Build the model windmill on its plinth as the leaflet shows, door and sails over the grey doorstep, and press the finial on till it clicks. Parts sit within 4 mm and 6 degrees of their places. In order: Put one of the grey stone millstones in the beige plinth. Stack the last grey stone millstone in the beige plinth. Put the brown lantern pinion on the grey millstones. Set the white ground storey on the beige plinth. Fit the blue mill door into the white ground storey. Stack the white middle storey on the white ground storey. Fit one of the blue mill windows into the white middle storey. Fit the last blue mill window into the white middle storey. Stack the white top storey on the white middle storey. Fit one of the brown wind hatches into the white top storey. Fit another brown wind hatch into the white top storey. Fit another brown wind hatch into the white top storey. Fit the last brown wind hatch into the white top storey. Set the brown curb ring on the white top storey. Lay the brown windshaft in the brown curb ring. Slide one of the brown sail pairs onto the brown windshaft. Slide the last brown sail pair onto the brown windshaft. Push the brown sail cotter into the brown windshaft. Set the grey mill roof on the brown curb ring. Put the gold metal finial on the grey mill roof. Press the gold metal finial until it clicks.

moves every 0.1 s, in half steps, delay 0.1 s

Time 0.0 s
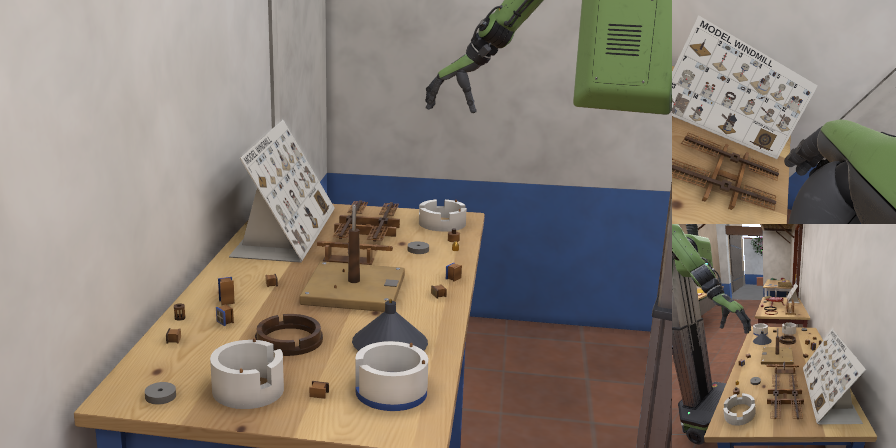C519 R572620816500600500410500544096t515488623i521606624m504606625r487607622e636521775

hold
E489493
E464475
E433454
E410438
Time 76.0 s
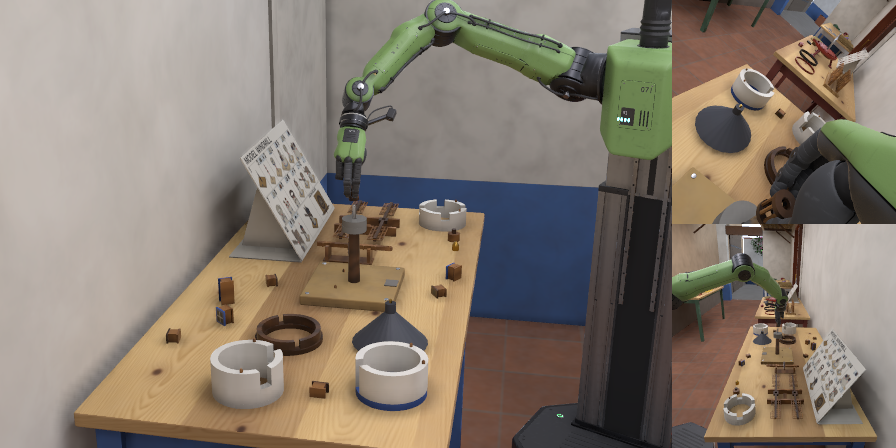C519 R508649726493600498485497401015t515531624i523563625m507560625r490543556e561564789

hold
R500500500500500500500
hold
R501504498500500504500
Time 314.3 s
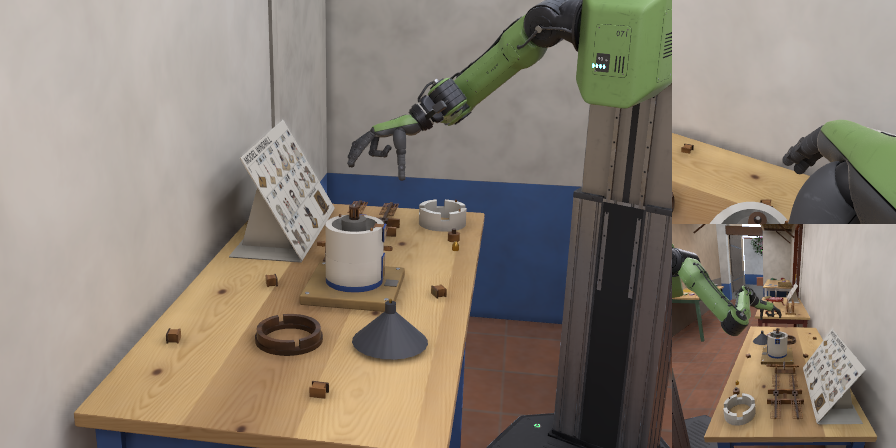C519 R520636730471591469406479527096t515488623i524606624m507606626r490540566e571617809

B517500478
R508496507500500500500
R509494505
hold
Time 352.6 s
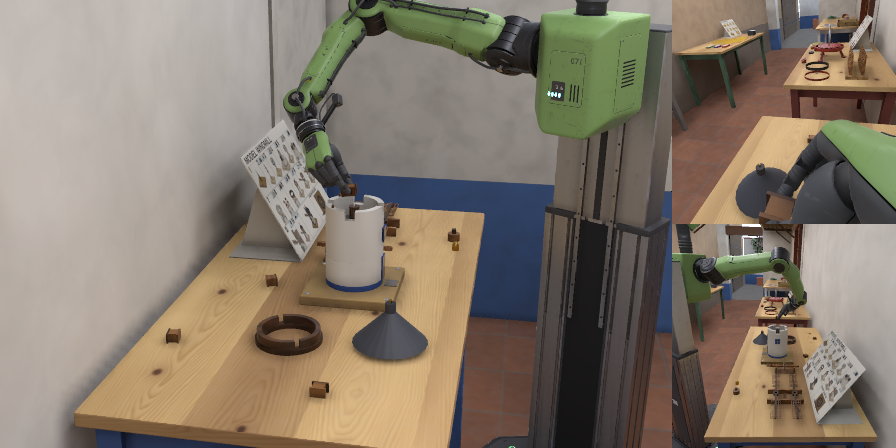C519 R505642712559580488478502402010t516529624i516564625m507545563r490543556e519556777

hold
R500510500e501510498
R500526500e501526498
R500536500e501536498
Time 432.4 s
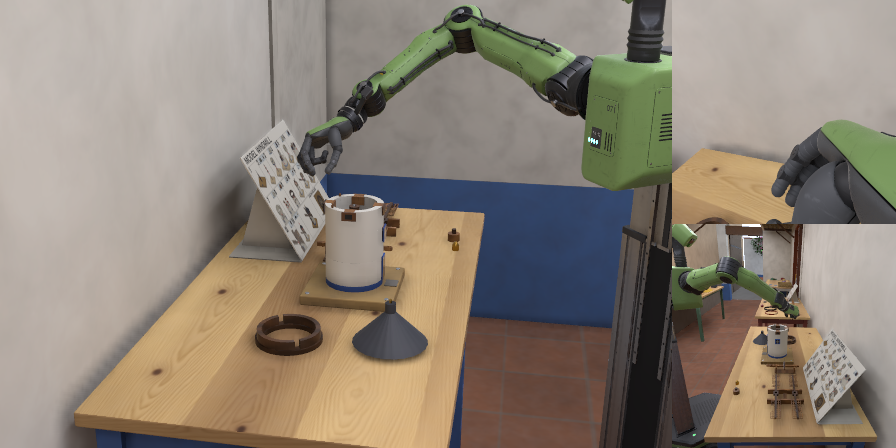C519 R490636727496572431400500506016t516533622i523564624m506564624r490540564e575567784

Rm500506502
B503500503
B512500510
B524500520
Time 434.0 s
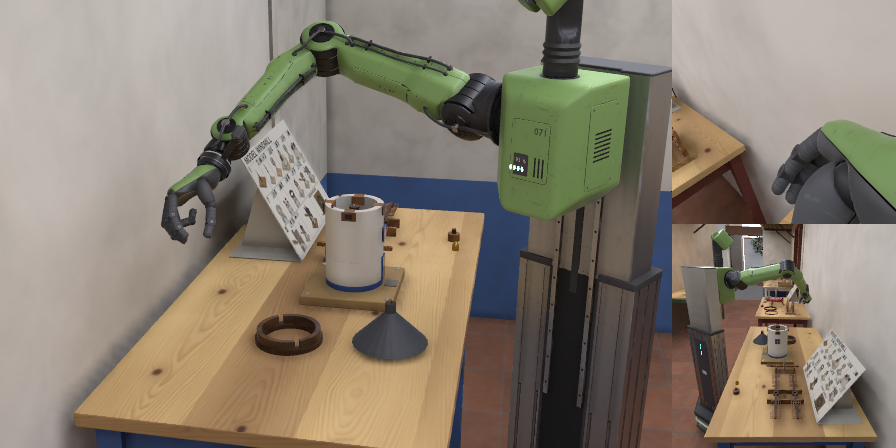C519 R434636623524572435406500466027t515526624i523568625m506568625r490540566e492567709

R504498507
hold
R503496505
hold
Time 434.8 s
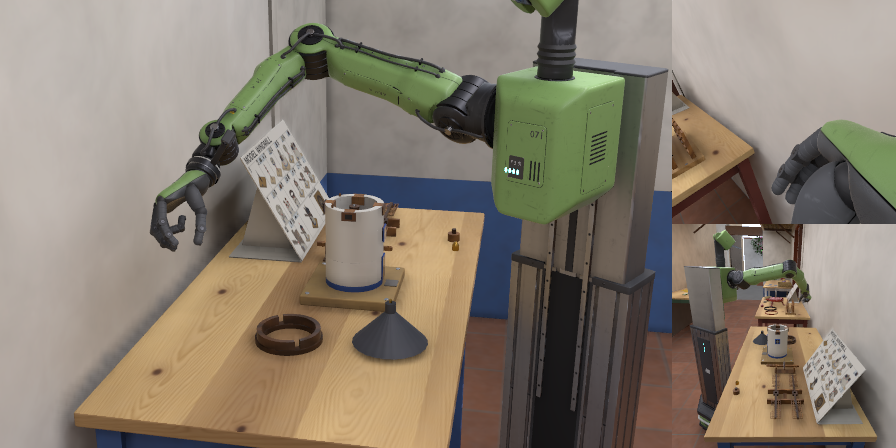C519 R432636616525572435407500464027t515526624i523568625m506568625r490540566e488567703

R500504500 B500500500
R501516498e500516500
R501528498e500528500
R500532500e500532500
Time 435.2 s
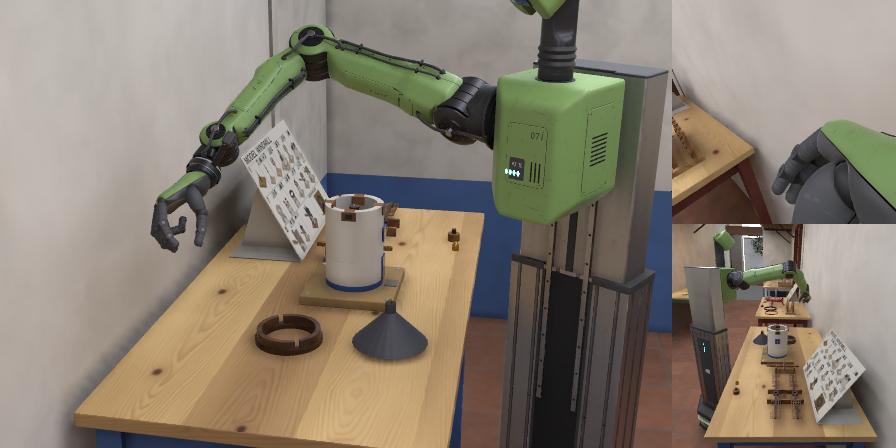C519 R433637616525572435407500463027t515526624i523568625m506568625r490540566e488569703

R500524500e500524500
R500508500
hold
hold
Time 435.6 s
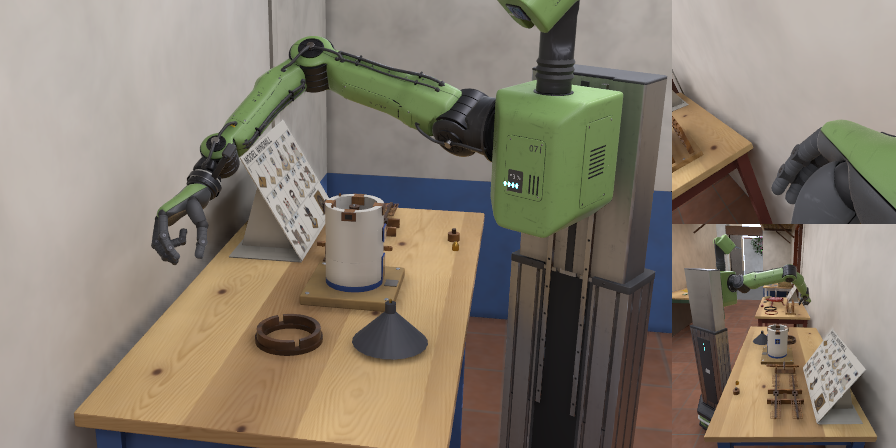C519 R433642616525572435407500463027t515526624i523568625m506568625r490540566e488574703

hold
hold
R506518510502496501500
R513538520506490502500
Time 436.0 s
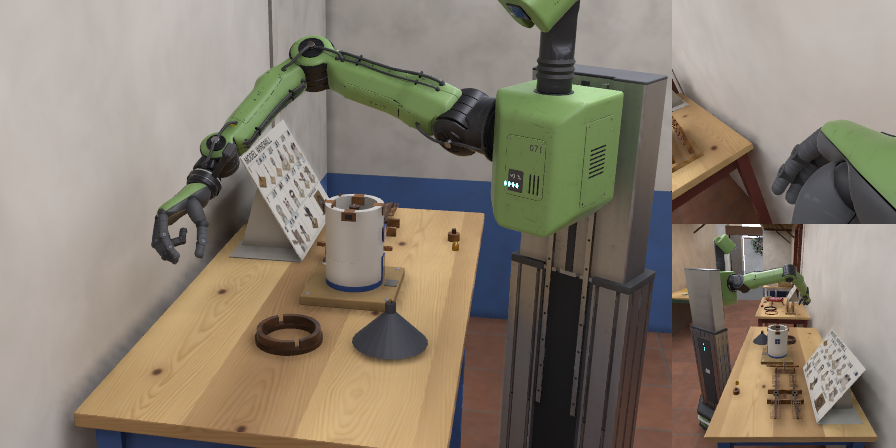C519 R433642617525572436407500463027t515526624i523568625m506568625r490540566e488574703

R522560533507482504500
R527574543509478505500
R532580548511476505500
R534580549513476506500
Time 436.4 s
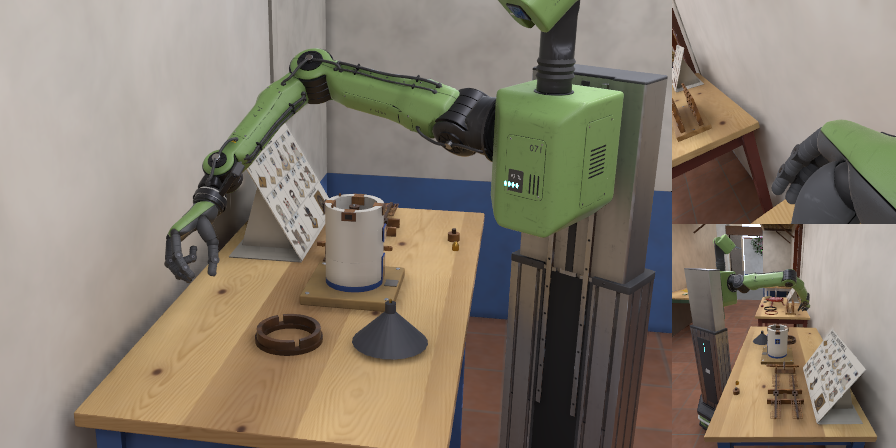C519 R438656625531576444413500451027t515526624i523568625m506568625r490540566e488581707

R537580552512476508500
R539578554512476508500
R540574557510476507500
R540572559510476507500
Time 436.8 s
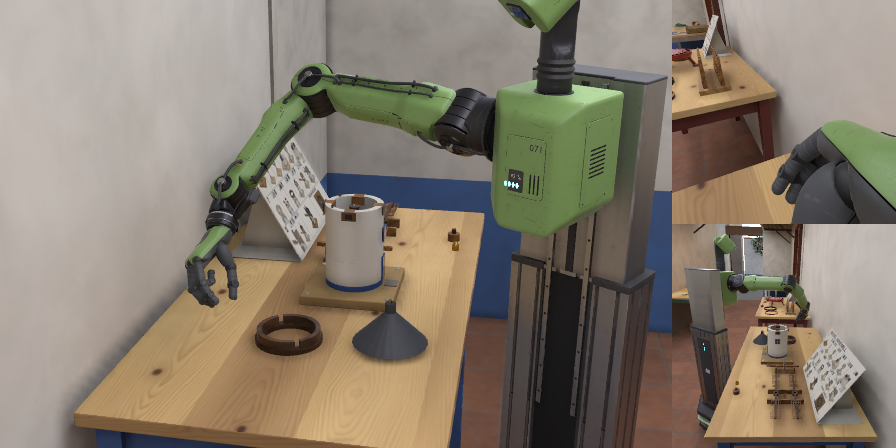C519 R446674637536583457423500436027t515526624i523568625m506568625r490540566e489589710

R541570561512476508500
R543568560512476508500
R540560557510478507500
R537552552509482507500
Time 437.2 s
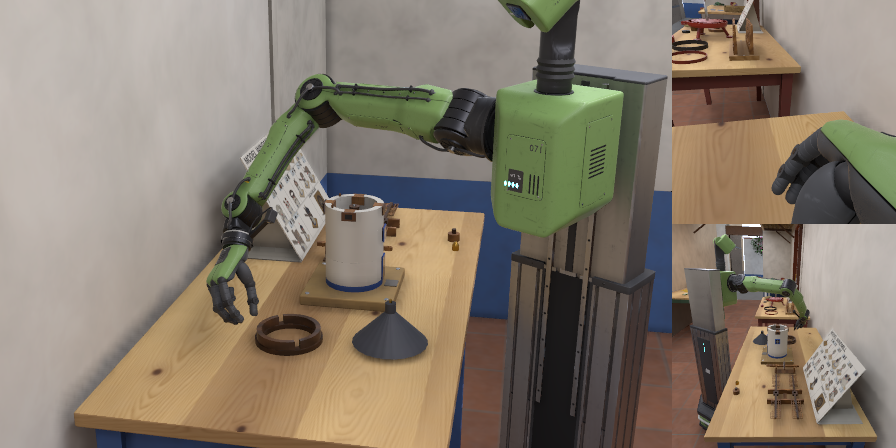C519 R454689651537588470435501424027t515526624i523568625m506568625r490540566e491595714

R528538541507486504500
R519524528505490504500
R509512513
R503504503502498501500
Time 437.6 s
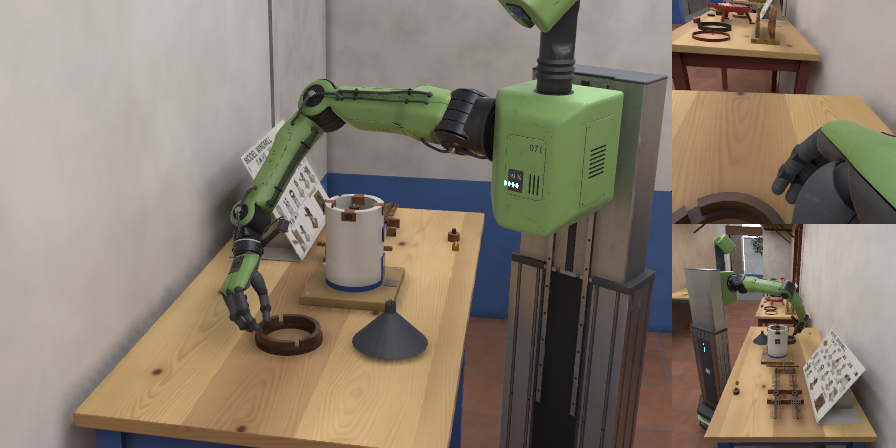C519 R460696659537590477443502418027t515526624i523568625m506568625r490540566e493598716

hold
hold
R505504489501502502500
R513508477503504505500
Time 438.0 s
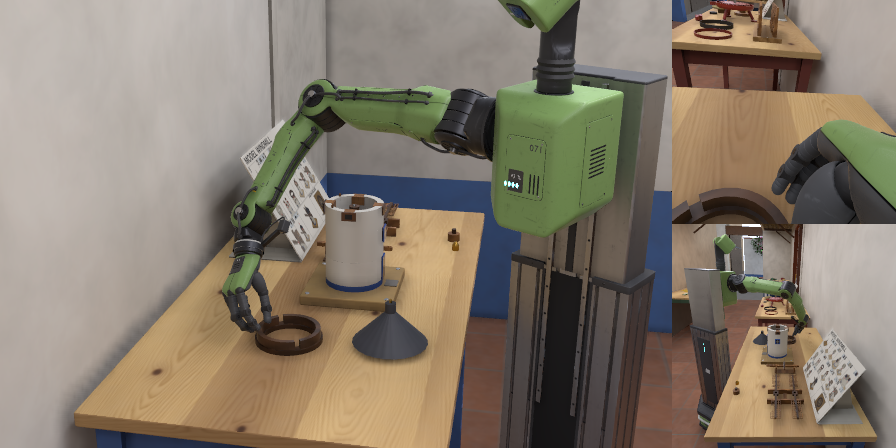C519 R460697659536590477443502418027t515526624i523568625m506568625r490540566e493598716

R520512466506506510500
R520516464509510513500
R515516475508512515500
R507516490508510515500
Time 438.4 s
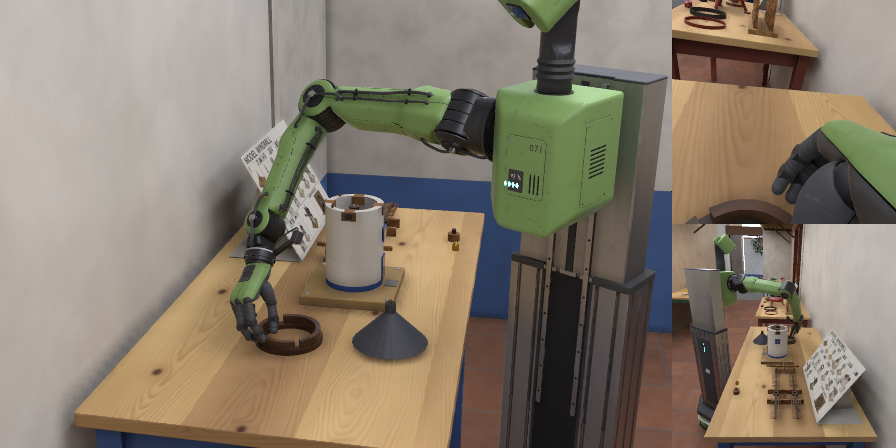C519 R463700653528594480438502421027t515526624i523568625m506568625r490540566e493598716

R502512499507508510500
R502508501504506507500
hold
hold
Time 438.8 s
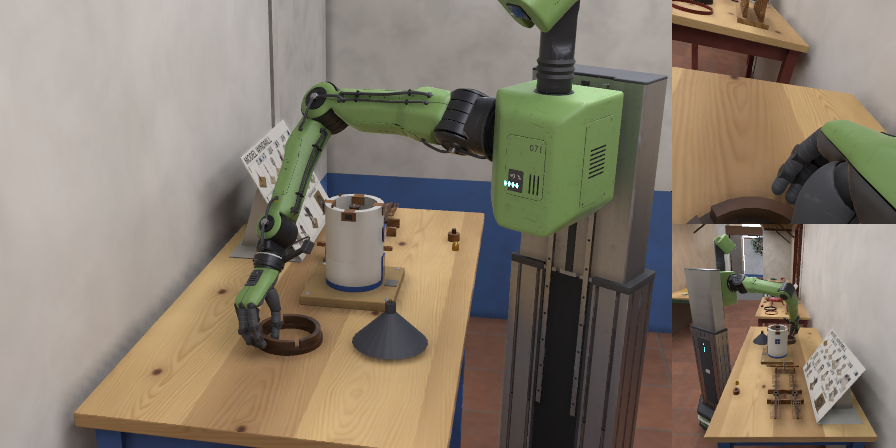C519 R464702652520596482434500425027t515526624i523568625m506568625r490540566e494600718

hold
Rt500505500i500495500m500495500
hold
Ri500495500m500495500
Rt500504500i500495500m500495500
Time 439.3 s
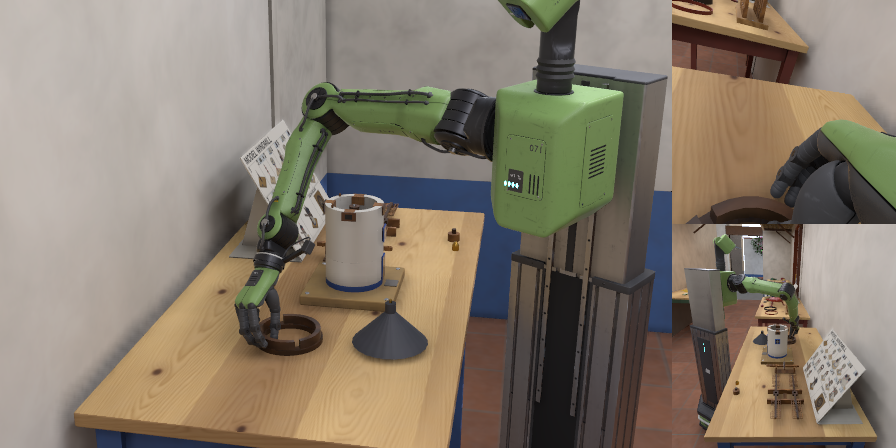C519 R464702652520596482434500425019t515530624i523564625m506564625r490540566e495600718

Ri500495500m500495500
Rt500503500i500495500m500495500
Rt500503500i500495500m500495500
Rt500504500i500495500m500495500
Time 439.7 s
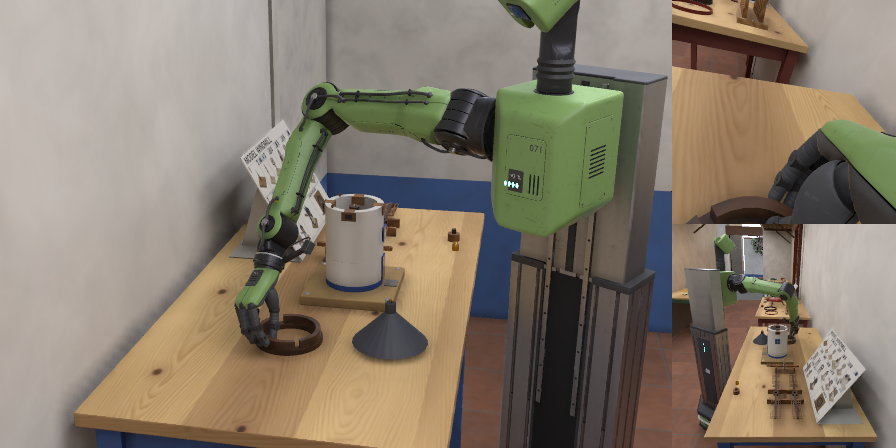C519 R464702652520596482434500425010t515533624i523558626m506558626r490540566e495600718

Ri500494500m500494500
Rt500502499i500498499m500498499
Rt501509497i499496498m500496497r500501498
Rt502516494i498494496m500494495r500500497
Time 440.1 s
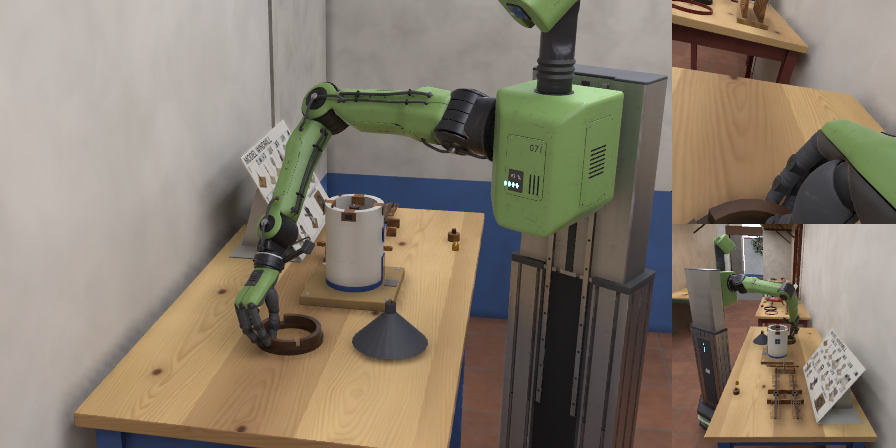C519 R464702652520596482434500425007t515533625i524555626m506555626r490540566e495600718

Rt502518494i498493497m499493496
Ri498492497r500500497
Rr500500497
Rm500492497
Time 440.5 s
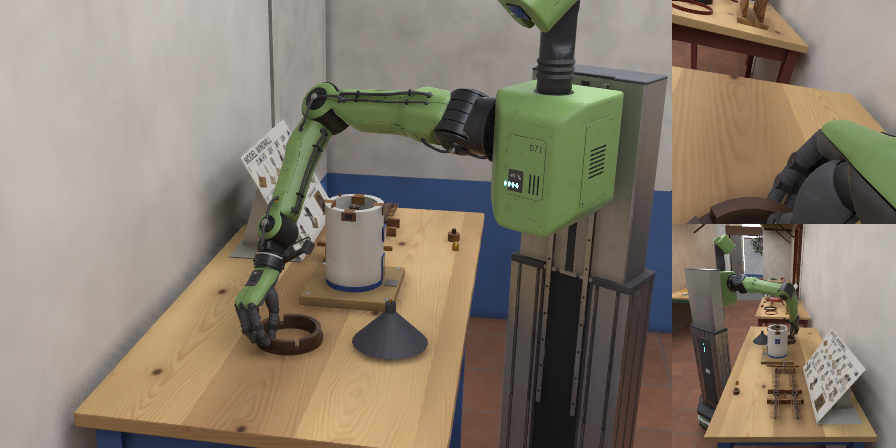C519 R464702652520596482434500425004t515536624i523555625m506555625r490540562e495600718

Rt502515495r500500497
R500496500
R500490500e499488498
R500478500t502516494r500501498e499476498
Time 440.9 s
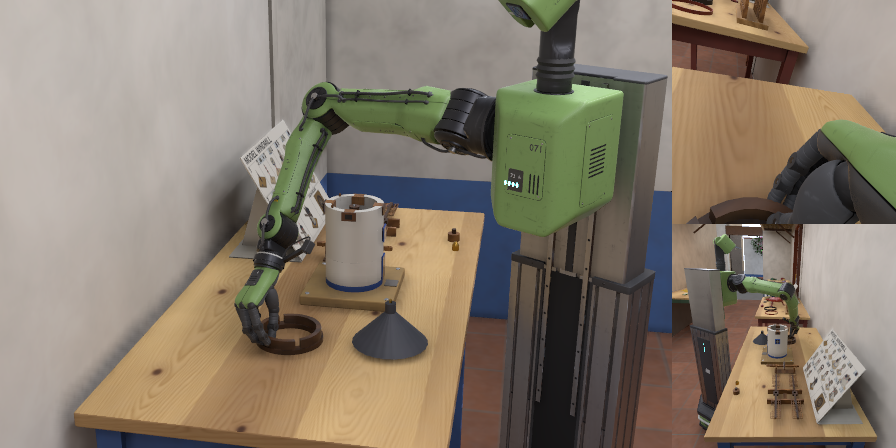C519 R464702652520596482434500425004t515535624i523555625m506555625r490540559e495600718

R502466501e498466499
R502456501e499456498
R502448501r500501498e497450497
R502440501e494448492
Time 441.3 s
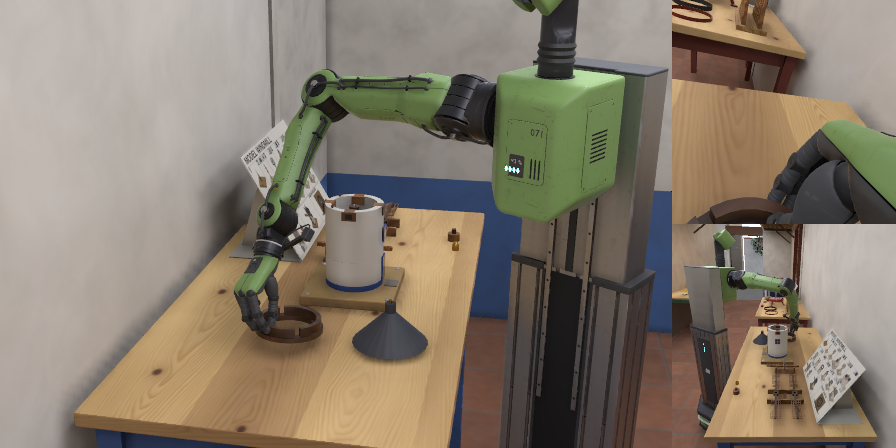C519 R464694652520596482434500425004t515535624i523555625m506555625r490541557e495593718

R502442501e493448494
R503446503e497452497
R505450505e498456499
R505446505e499454498
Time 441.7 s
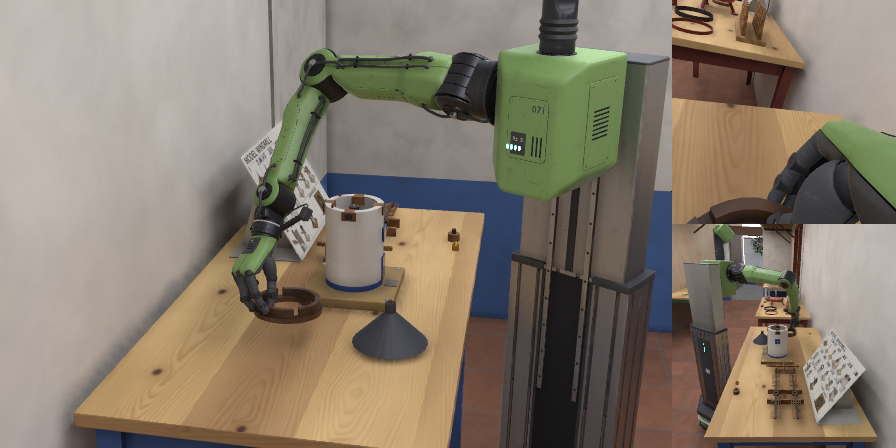C519 R463683652521596482435500424004t515535624i523555625m506555625r490542556e494582717

R503446503e499454498
R503448503e499454498
R503448503e499454498
R505446504e497452497
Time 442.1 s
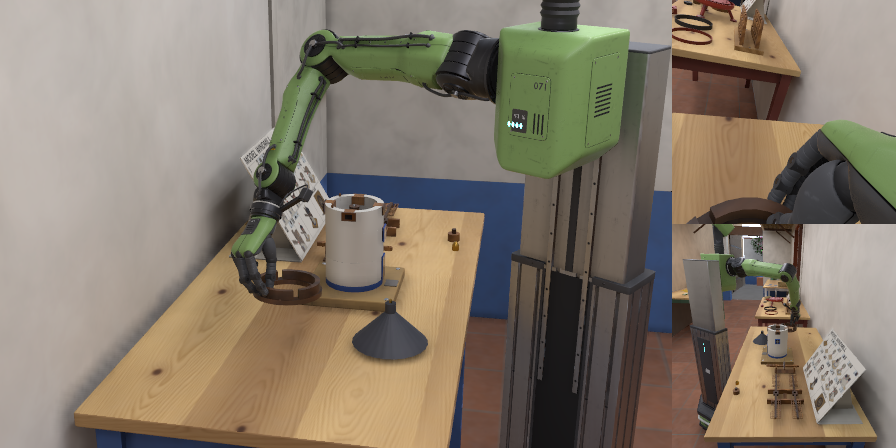C519 R463673652521596482434500424004t515535624i523555625m506555625r490542556e494573718

R503446503e497452497
R503448505e499454498
R503450505e498454499
R505448504e499454498
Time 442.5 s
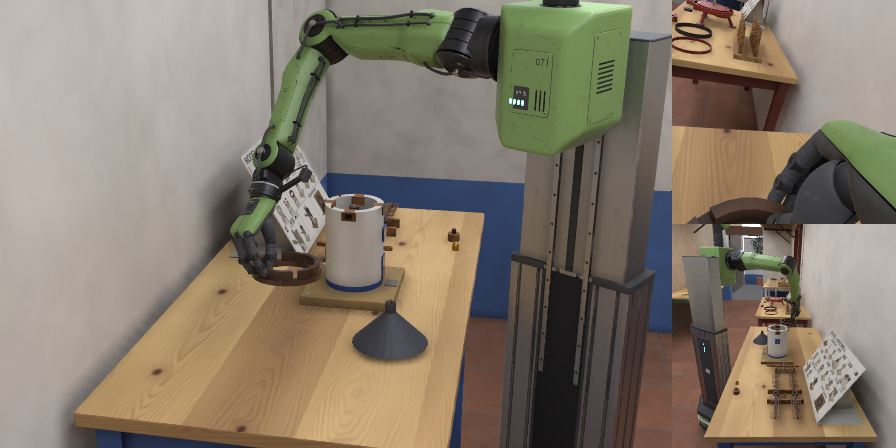C519 R463663652521596482434500424004t515535624i523555625m506555625r490542556e494563718

R505450504e498454499
R503458503e501458502
R503470503e501470502
R502486501
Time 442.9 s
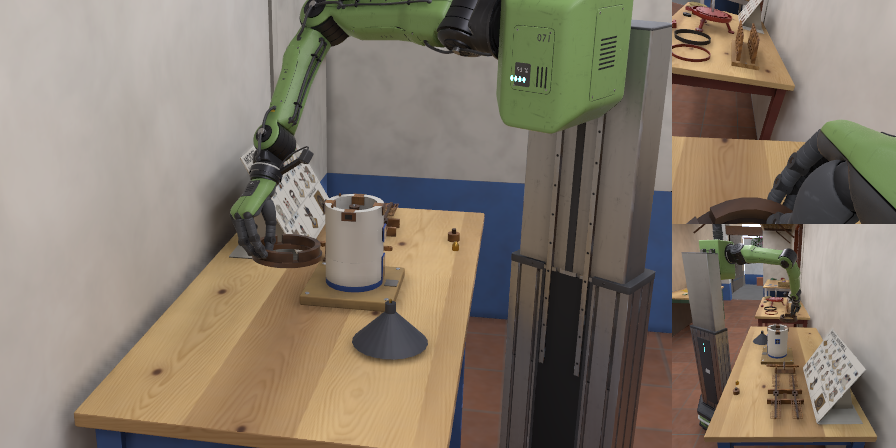C519 R464654652520596482434500425004t515535624i523555625m506555625r490542556e495553718

hold
hold
hold
hold
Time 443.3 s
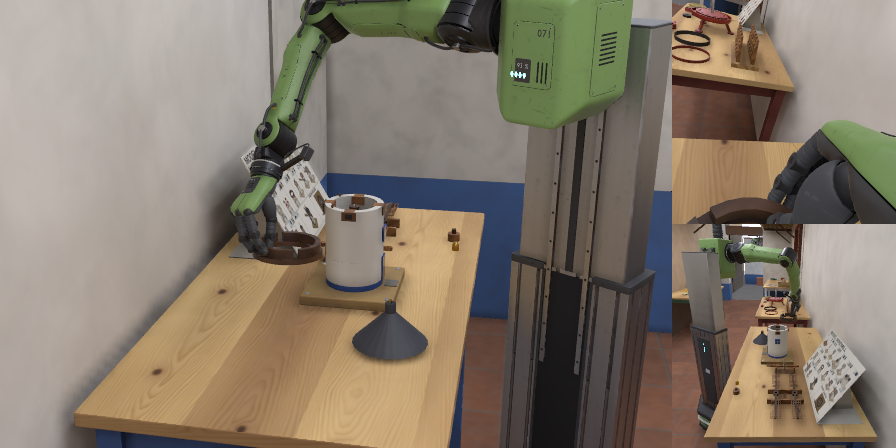C519 R464654652520596482434500425004t515535624i523555625m506555625r490542556e495552718

R499494498
R491480489497496495500
R479464478492492492500
R469444464489488489500
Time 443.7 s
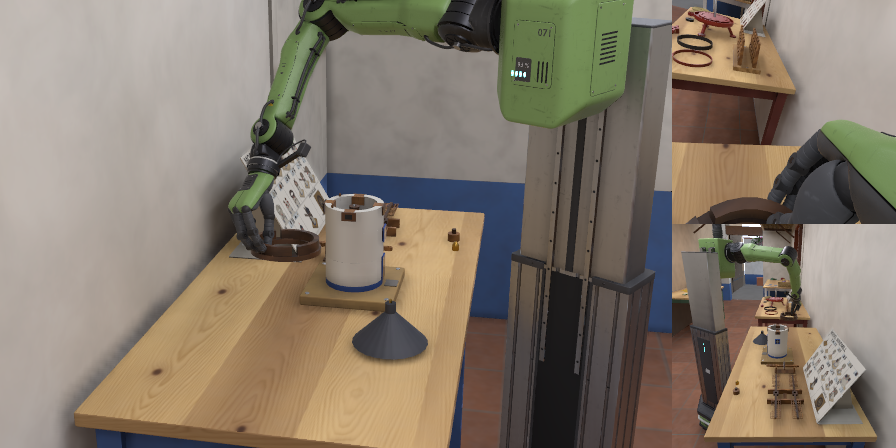C519 R462651651522596481436500423004t515535624i523555625m506555625r490542556e494550717

R462424458486486484500
R464410459485486481500
R469404462485486481500
R474402468484486483500
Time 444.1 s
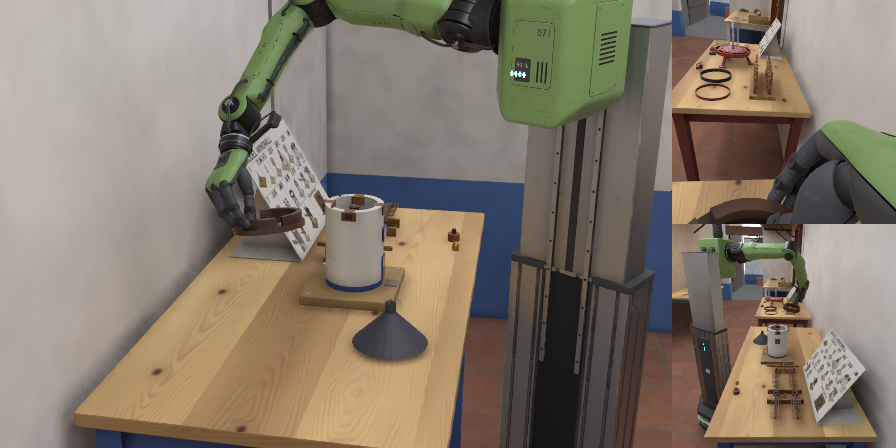C519 R456634642536590474444499417004t515535624i523555625m506555625r490542556e489542710

R478398473485488481500
R483396479486488482500
R488394482488488482500
R493394488488490482500
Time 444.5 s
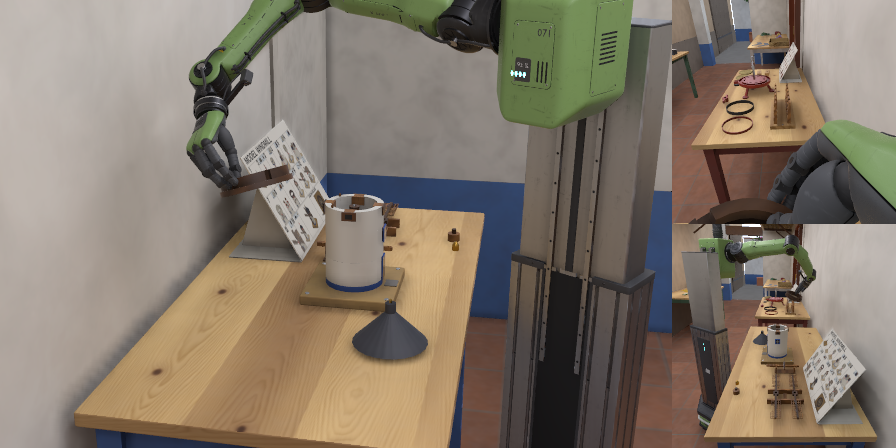C519 R452612636550581470451497413004t515535624i523555625m506555625r490542556e487534706

R498394491488490482500
R501392498490490483500i499493498r500501500
R503392503492490483500
R507394506492490483500
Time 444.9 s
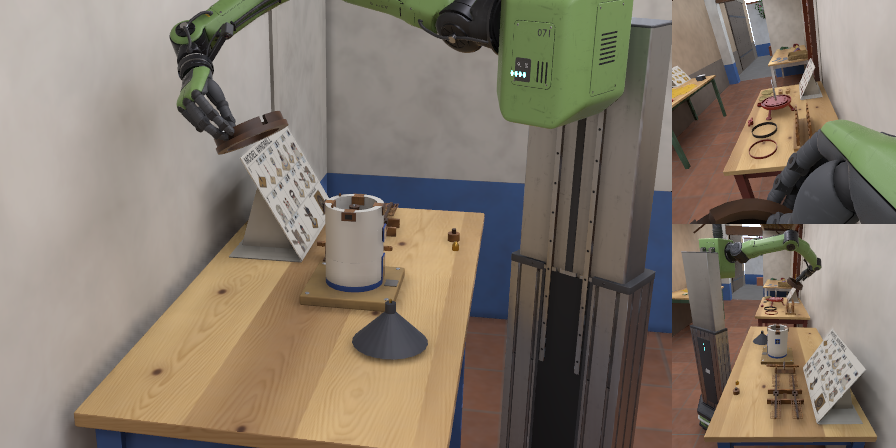C519 R451588635562572468458497410004t515535624i523555625m506555625r490543556e487528704

R510394509494490486500
R513394514494490486500
R516396517496490486500
R519396520497492487500
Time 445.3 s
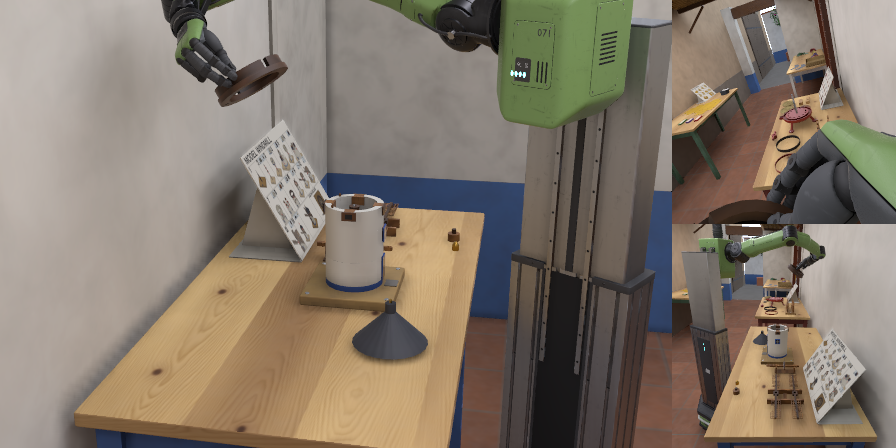C519 R453565637571564470464497407004t515535624i523554626m507555625r490543556e489522704

R521396522499492489500
R522398525499494489500
R524398525500496492500
R527400528502496492500
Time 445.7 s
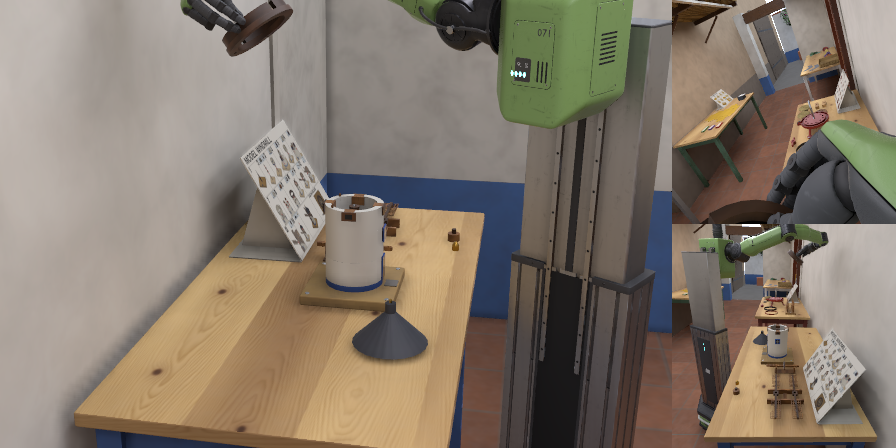C519 R457543642577558473468498405004t515535624i523554626m507555625r490543556e492516706

R529402531504498495500
R527408528504500495500t504517494i499494497m499492496
R526420524503502497500
R522440519
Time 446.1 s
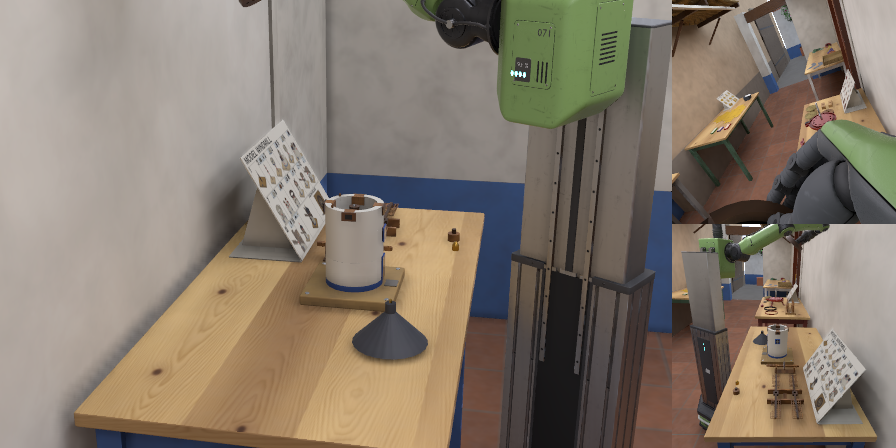C519 R463522649579556475468502405004t515535624i524554625m506555625r490543556e497509708

R515460513501502498500
R509480507
hold
R500500500
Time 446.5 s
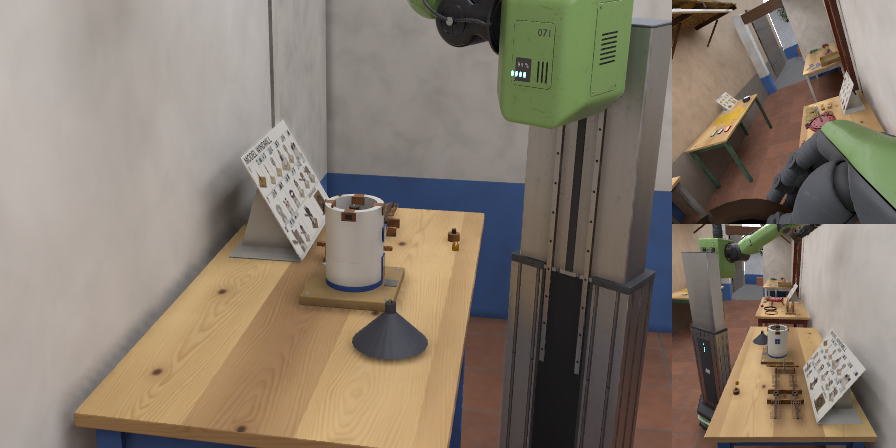C519 R465514651579556474467502406004t515535624i524555625m506555625r490543556e500507709

hold
B499500499
B493500491
B482500477
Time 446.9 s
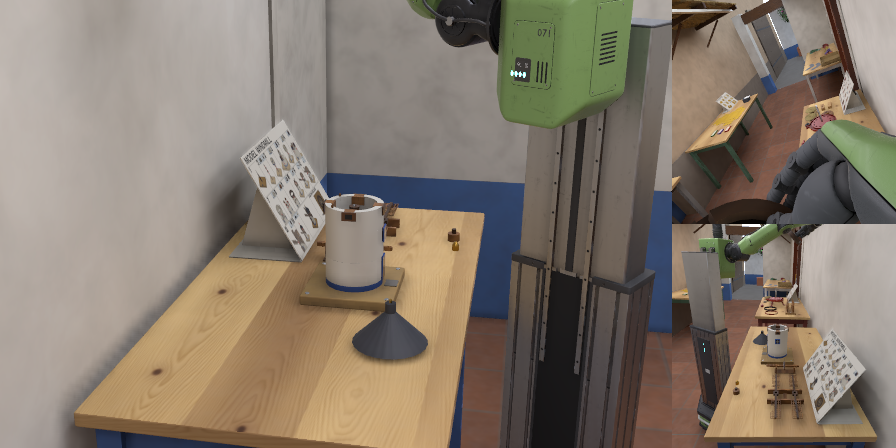C519 R465515651579555474467503406004t515535624i524555625m506555625r490543556e500507710

B470501461
R513494516 B459502446
B451503437
R510494510 B446503432
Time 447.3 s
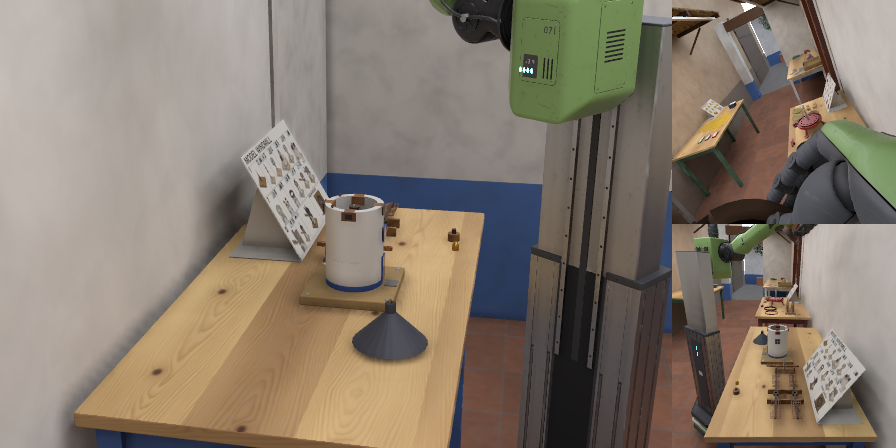C519 R477515679575555464455503411004t515535624i524555625m506555625r490543556e515507728

B445503431
B447503433
R498498492502500500500 B452503440
R498500494 B460502451
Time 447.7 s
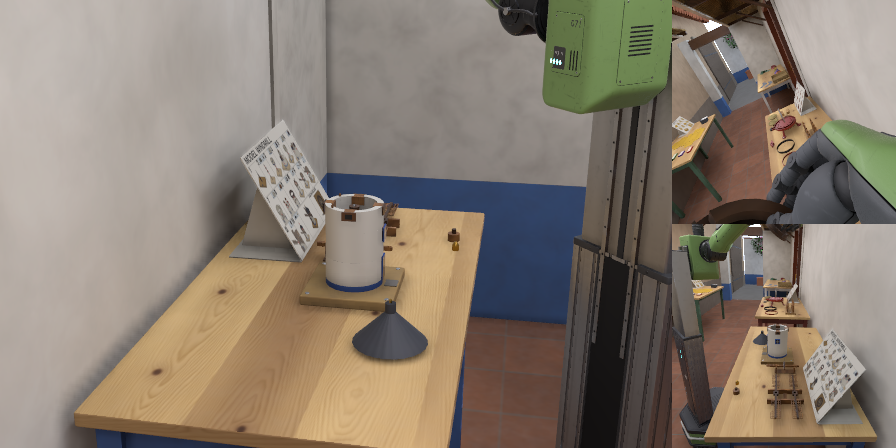C519 R504514720566555449438502422004t515535624i524555625m506555625r490543556e551507759

B472501465
B485501481
R486504488
R484504486
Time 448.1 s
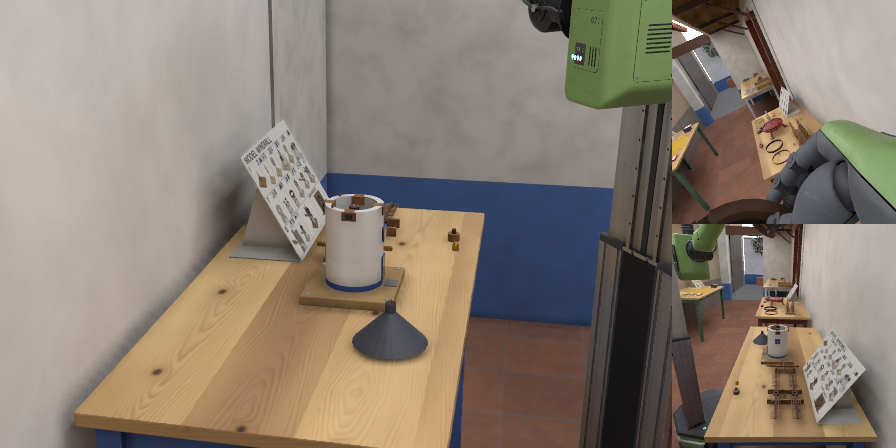C519 R520514736561556443431502428004t515535624i524555625m506555625r490543556e573507773

hold
hold
hold
R509498503
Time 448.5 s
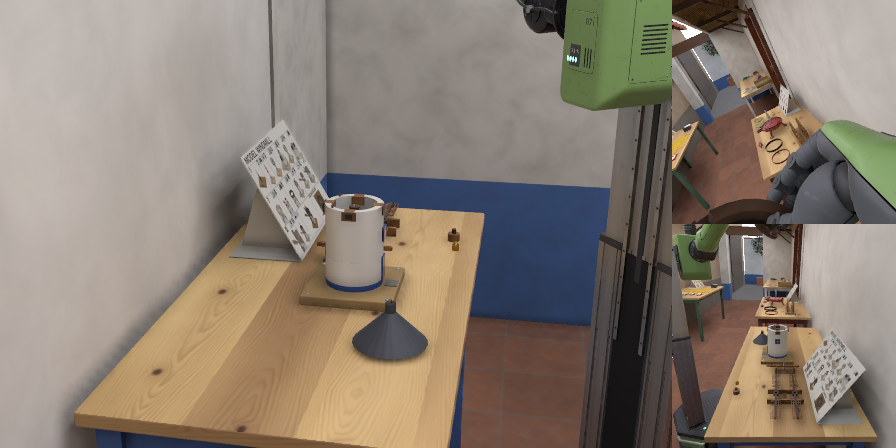C519 R517515734561556444431503427004t515535624i524555625m506555625r490543556e573506773

R500508498e500508500
R495522495e500522500
R495538497e500536500
R500548502e498546500
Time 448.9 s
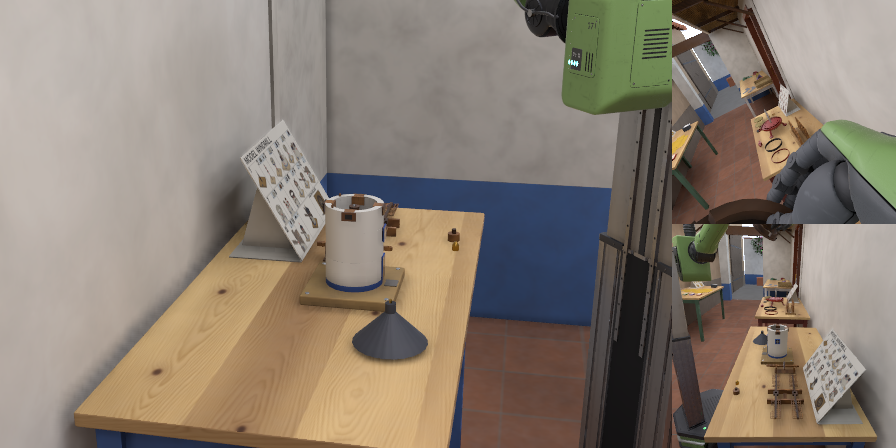C519 R517518734561556444431503428004t515535624i524555625m506555625r490543556e573509773

R505554503e498550500
R504550501e498548500
R504546497e500546500
R501546496e500546500
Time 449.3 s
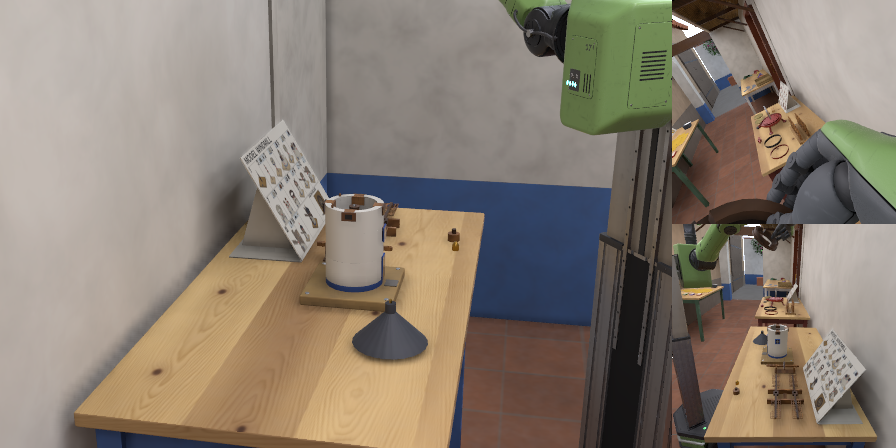C519 R518529735562555444432503427004t515535624i524555625m506555625r490543556e573519773

R502548498e500546500
R502546500e500546500
R504542501e502542500
R504532499e504538499
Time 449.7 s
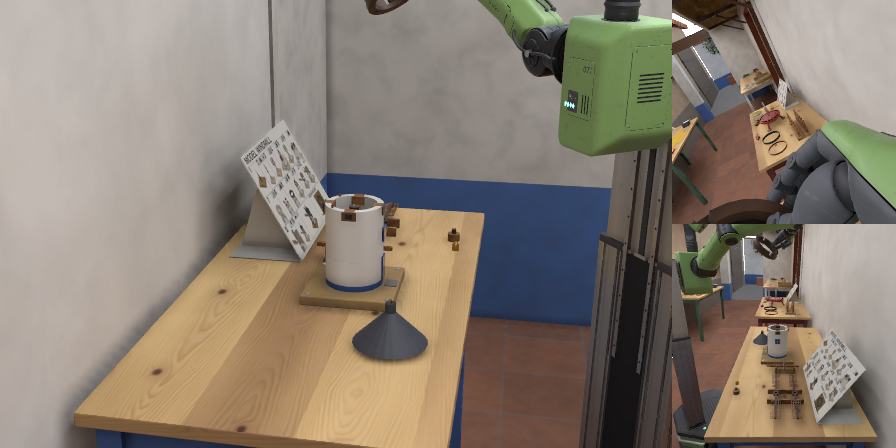C519 R517539734562555444432503427004t515535624i524555625m506555625r490543556e573529773

R502516498e504524499
R502504498
hold
hold
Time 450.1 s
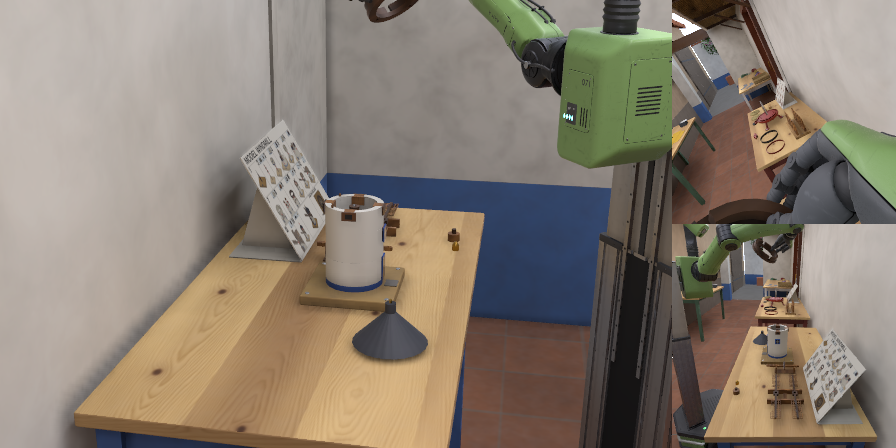C519 R518542734561556444431503427004t515535624i524555625m506555625r490543556e573534773

hold
R495518495501494504500
R494540485503488508500
R490562475504480512500t504518494
R487576470505476518500
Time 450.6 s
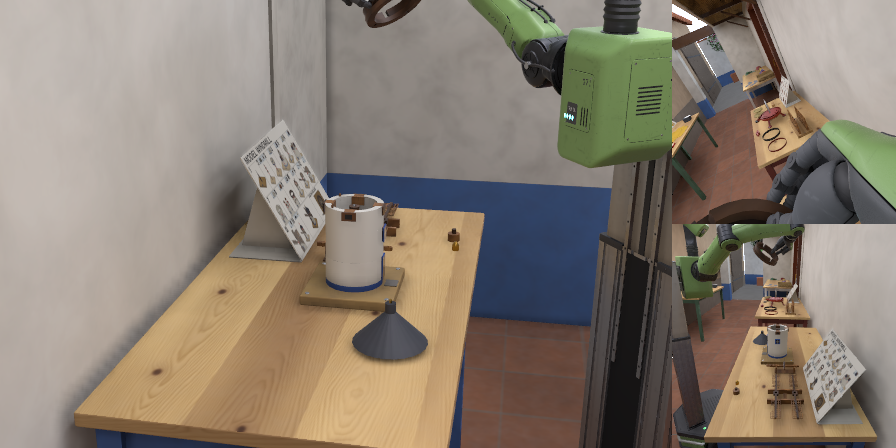C519 R517546733562558447435501424004t515535624i524555625m506555625r490543556e572535773

R487586466505472519500
R489588465505472519500
R491590465505472519500
R491590465505472521500
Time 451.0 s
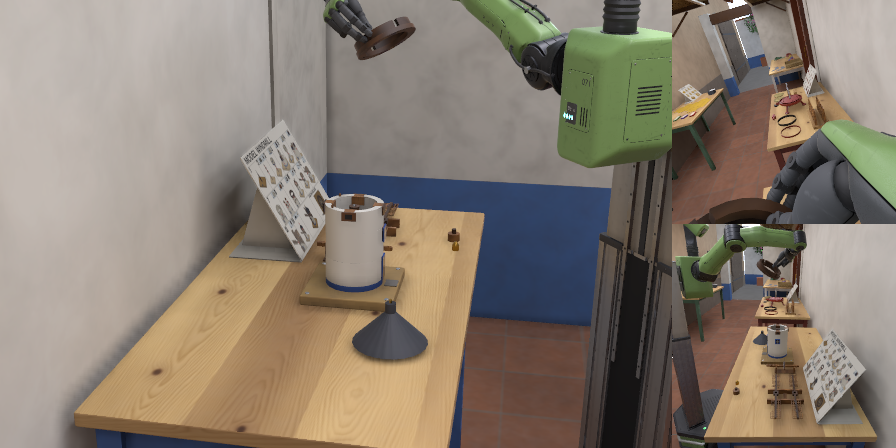C519 R515565727563567461451496413004t515536624i524555625m506555625r490543556e566535770

R493590465507472521500
R493592467507472521500
R495592468505472521500
R496592472505472521500
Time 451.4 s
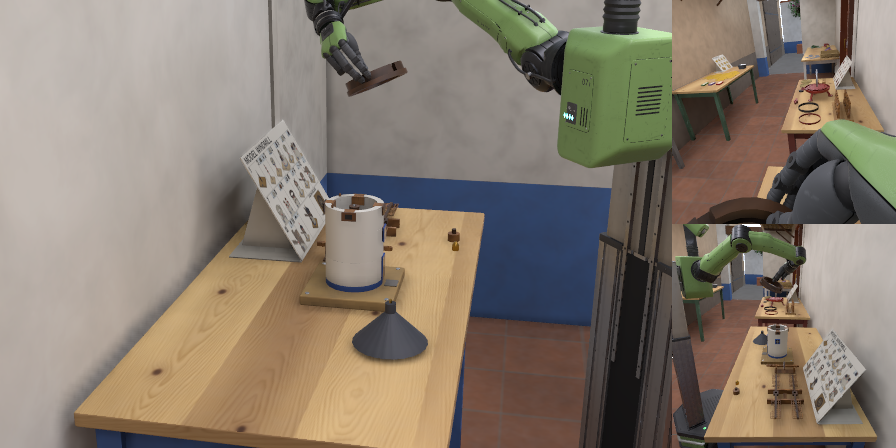C519 R513585720559578477472494404004t516536624i524555625m506555625r490543556e559535763

R496592474505472521500
R498594476505474521500
R498594476505474521500
R499594480507472521500
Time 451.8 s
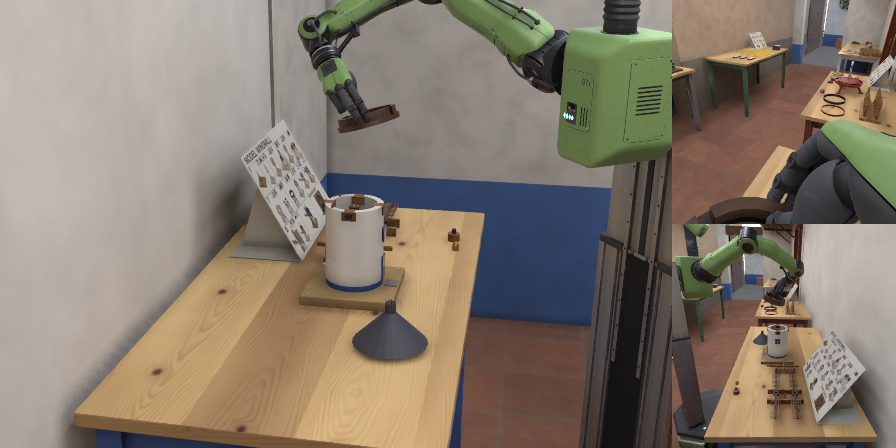C519 R513606715549587491493494400004t516536624i524555625m506555625r490543556e551536756

R501594482507472521500
R502592484505474521500
R502586488505476521500
R505576491505478518500
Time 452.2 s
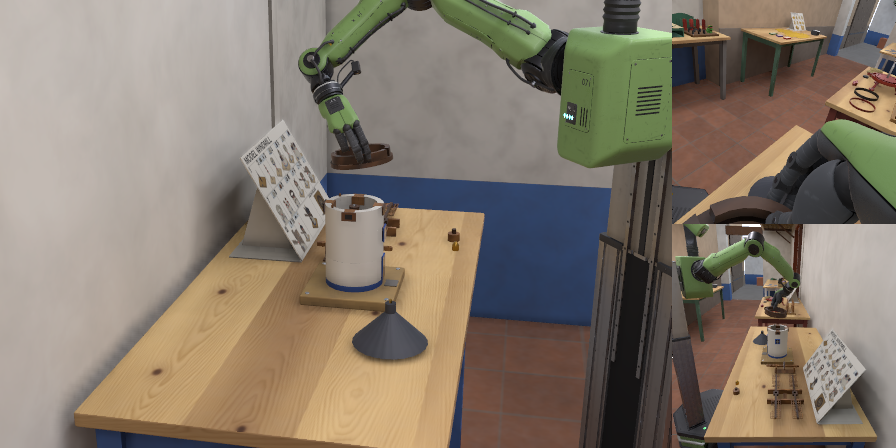C519 R513627712535593504514499401004t516536624i524555625m506555625r490543556e543539748

R503556493504482514500
R501538496503488510500
R500520498
hold
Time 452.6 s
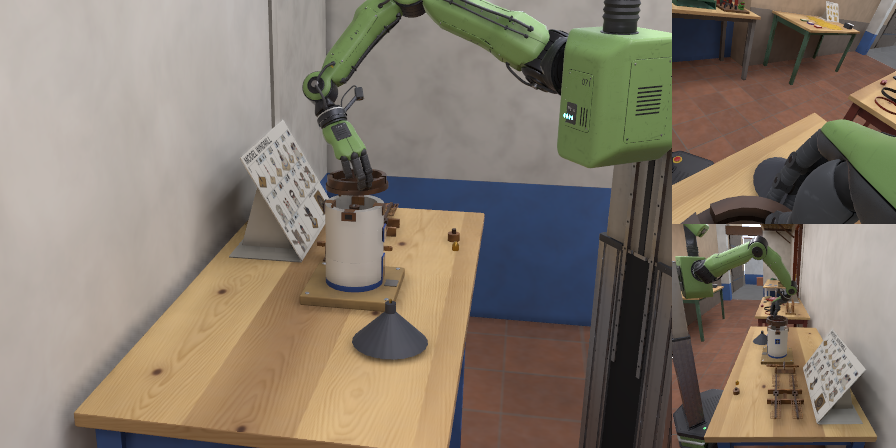C519 R513640711524596510527504404004t516536624i524555625m506555625r490543556e539542743

hold
R500498498500500500500
hold
hold
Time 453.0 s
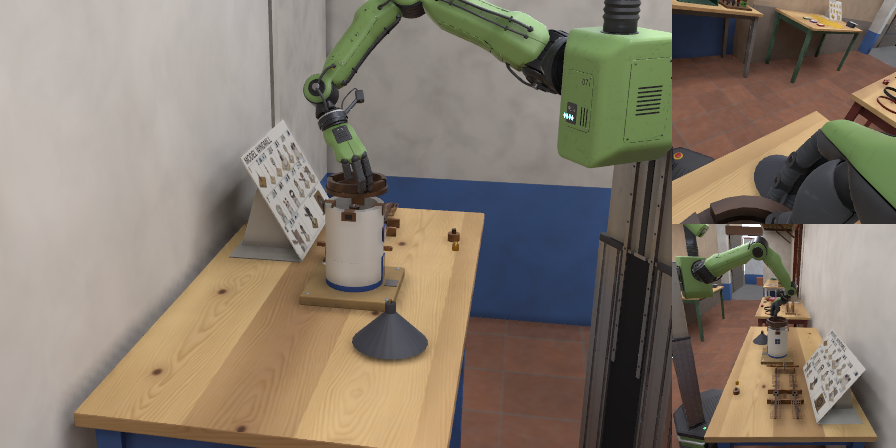C519 R513641711524597511528504404004t516536624i524555625m506555625r490543556e539542742

hold
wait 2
R500504498
R500514498e500516500
R500524498e500524500
